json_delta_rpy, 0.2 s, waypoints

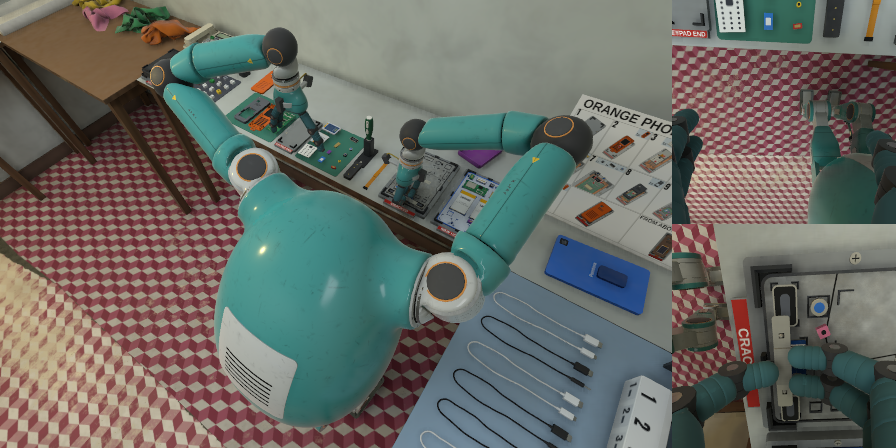R 390 8 11, 0 1 -100, 100 1 0, 6, tips 0 -12 130, 12 11 130, -12 11 131. L 277 279 199, 0 0 -100, 0 -100 0, 126, tips 0 75 145, 12 -74 147, -12 -74 147. Base. Camera -213 -258 827, 42 38 -82, 59 -80 -6

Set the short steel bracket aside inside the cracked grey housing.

{"right": {"position": {"x": 16.1, "y": -4.8, "z": 15.8}, "rotation": {"roll": -0.4, "pitch": -0.6, "yaw": -0.5}, "grip": 0.00, "thumb": {"thumb_x": 0.0, "thumb_y": 3.4, "thumb_z": -1.9}, "index": {"index_x": 0.0, "index_y": -2.9, "index_z": -1.1}, "middle": {"middle_x": 0.0, "middle_y": -2.7, "middle_z": -1.2}}, "left": {"position": {"x": 0.3, "y": 0.0, "z": 0.1}}, "base": {"forward": 0.0, "left": -0.2, "turn_left": 0.0}}
